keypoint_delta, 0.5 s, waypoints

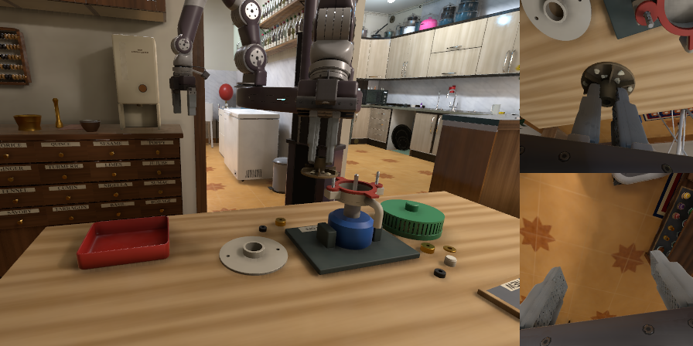R -277 79 1085, 0 100 0, 69 0 -72, 94. L 104 100 465, -9 93 -36, 97 0 -24, 17. Base. Camera 305, 1 27 96, 100 -3 0

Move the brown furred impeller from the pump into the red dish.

R500500500 L324492517463501505498500506 B500500500
